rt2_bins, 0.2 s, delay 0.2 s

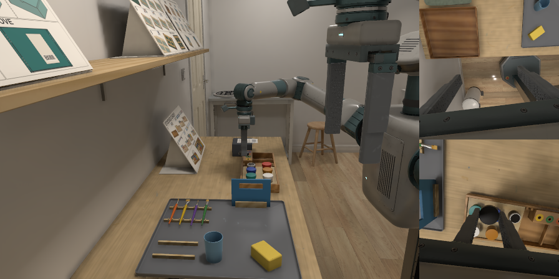R 482 -451 159, 1 1 -100, -9 -100 -1, 44. L 395 395 477, 0 0 -100, 0 -100 0, 128. Base. Camera 594 861 627, 3 -95 -30, -100 -2 -4

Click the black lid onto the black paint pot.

0 121 112 107 129 128 127 188 128 128 128 128 128 128 0 128 128 128
